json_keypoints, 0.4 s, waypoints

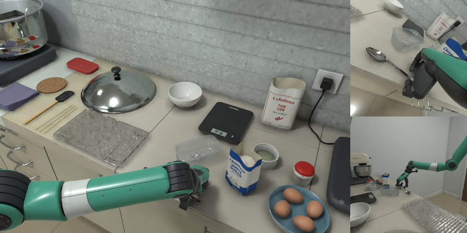R 570 -432 0, 0 0 -100, 100 -9 0, 17, tips 24 32 133, 25 85 135, 8 54 92. Camera 79 -635 754, 68 37 -63, 48 -87 1
{"arm": {"points": [569.5, -432.1, 120.3, 551.3, -430.2, 0.2, 588.5, -433.7, 0.3], "thumb": [23.8, 31.8, 133.2], "index": [25.4, 84.7, 135.1], "middle": [8.5, 54.4, 92.5]}}

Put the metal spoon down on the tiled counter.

{"arm": {"points": [570.3, -431.5, 150.3, 547.2, -429.7, 30.3, 592.7, -434.1, 30.2], "thumb": [23.8, 26.8, 133.2], "index": [24.2, 90.6, 135.1], "middle": [8.5, 54.4, 92.7]}}
